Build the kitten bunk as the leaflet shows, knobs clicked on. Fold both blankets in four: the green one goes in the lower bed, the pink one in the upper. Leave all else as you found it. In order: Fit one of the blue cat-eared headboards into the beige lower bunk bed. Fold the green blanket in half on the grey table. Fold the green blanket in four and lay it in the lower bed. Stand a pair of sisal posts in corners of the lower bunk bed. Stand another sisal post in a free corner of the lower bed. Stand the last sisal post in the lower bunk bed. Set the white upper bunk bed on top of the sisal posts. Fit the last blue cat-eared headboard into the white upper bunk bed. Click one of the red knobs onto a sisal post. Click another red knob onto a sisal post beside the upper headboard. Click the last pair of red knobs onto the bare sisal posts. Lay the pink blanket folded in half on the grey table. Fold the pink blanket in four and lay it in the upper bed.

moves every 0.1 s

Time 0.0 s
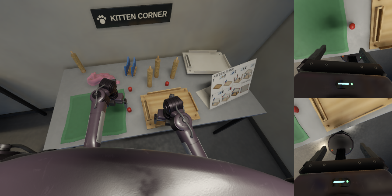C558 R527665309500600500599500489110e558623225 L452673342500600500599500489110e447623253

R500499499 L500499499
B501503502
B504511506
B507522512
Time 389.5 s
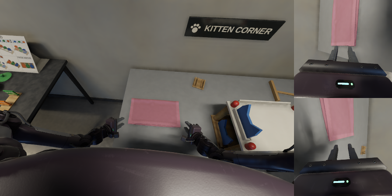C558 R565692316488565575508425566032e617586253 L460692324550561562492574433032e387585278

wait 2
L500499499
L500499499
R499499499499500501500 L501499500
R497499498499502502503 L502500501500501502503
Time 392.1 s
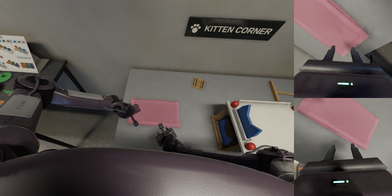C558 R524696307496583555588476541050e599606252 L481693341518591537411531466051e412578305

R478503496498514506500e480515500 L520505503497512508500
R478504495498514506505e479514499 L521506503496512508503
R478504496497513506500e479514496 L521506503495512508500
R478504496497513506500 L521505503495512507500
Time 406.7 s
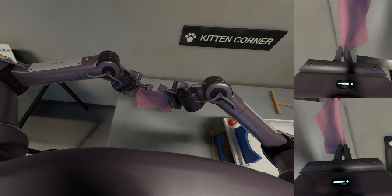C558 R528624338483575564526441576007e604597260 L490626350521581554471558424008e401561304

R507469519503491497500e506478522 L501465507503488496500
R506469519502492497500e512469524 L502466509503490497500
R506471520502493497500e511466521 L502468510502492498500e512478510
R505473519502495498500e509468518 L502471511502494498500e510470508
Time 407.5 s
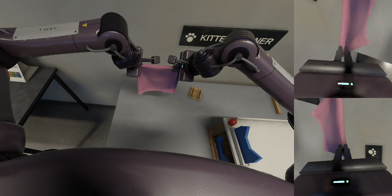C558 R532601354477573564511436576007e611572276 L492601360515577562489564424008e409541309

R502484510e502482507 L501484507501498499500e505483499
R502488507501499499500e500489505 L501488505501498499500e504488500
R501492504 L500491503e504490500
R501495502 L500494502e503493500
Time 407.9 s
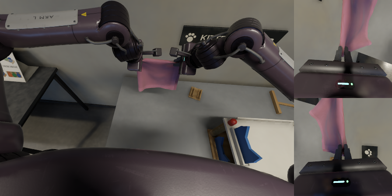C558 R533597358476573564509436576007e611567278 L493596363514576563491564424008e411534309

L499497500e501497500
hold
hold
hold
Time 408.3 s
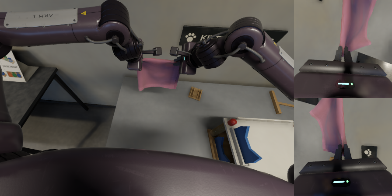C558 R533596358476573564509436576007e611566278 L493596363514576563491564424008e411533309

hold
hold
hold
hold
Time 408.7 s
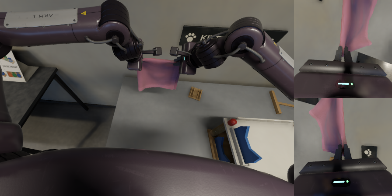C558 R533596358476573564509436576007e611567278 L493596363514576563491564424008e411533309

hold
hold
hold
hold
hold
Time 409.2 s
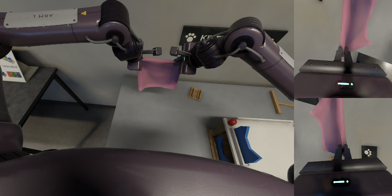C558 R533596358476573564509436576007e611567278 L493596363514576563491564424008e411533309

hold
hold
hold
hold
B499497500
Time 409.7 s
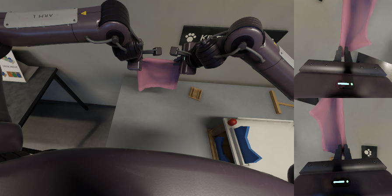C558 R533596358476573564509436576007e611567278 L493596363514576563491564424008e411533309

B498492500
R501499498 B497486500
B495481500
B494475500
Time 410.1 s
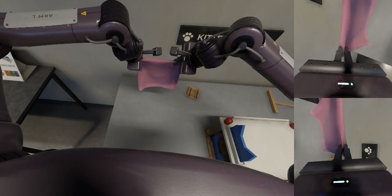C558 R534596358477573564509436576007e611566278 L493597362515576563491564424008e410533309

B493470500
B491466500
B490462500
B489458499
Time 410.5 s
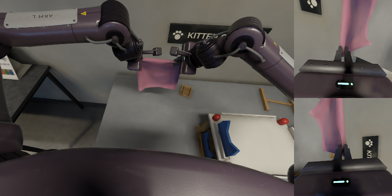C558 R533596358477573564509436576007e609566278 L493596363514576563491564424008e409533310

B489454499
B488451500
B487447500
B486445500
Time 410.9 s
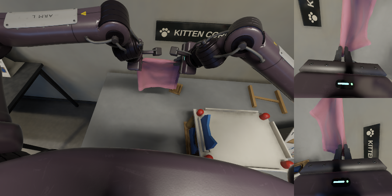C558 R533596358477573564509436576007e608566279 L493597363515576563491564424008e408533310

B485442500
B485440500
B484439500
B484438499
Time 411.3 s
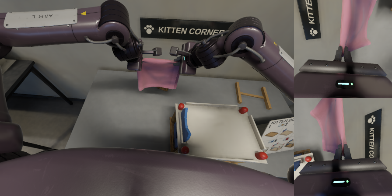C558 R533596358476573564509436576007e607566279 L493596363514576563491564424008e407533310

B484437499
B485438500
B485438500
B484439500
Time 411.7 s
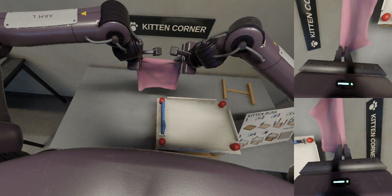C558 R533596358476573564509436576007e607566279 L493596363514576563491564424008e407533310

B485440500
B485442500
B486444500
B487447500
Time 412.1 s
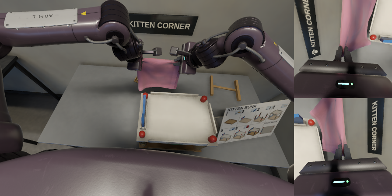C558 R533596358476573564509436576007e607567279 L493596363514576563491564424008e407533311

B487449499
B488453499
B489457500
B490461500
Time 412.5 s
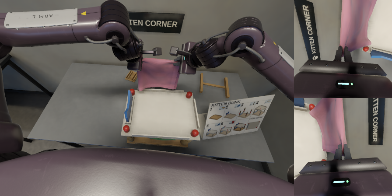C558 R533596358476573564509436576007e608567279 L493596363514576563491564424008e408533310

B491465500
B493470500
B494475500
B495481500
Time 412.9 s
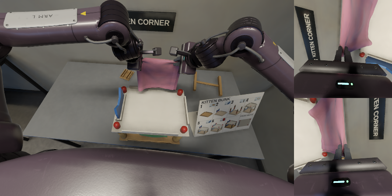C558 R533597358476573564509436576007e609567279 L493596363514576563491564424008e409533310

B496486500
B498490500
hold
hold
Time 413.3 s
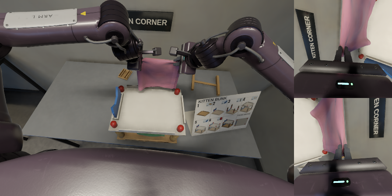C558 R533596358476573564509436576007e610567279 L493596363514576563491564424008e410533309

hold
hold
hold
hold
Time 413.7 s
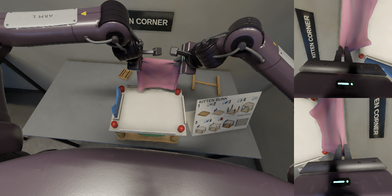C558 R533596358476573564509436576007e611567278 L493597363514576563491564424008e411533309

hold
hold
hold
hold
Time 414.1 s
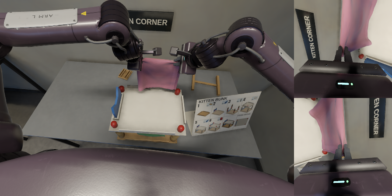C558 R533596358476573564509436576007e611567278 L493596363514576563491564424008e411533309

hold
hold
hold
hold
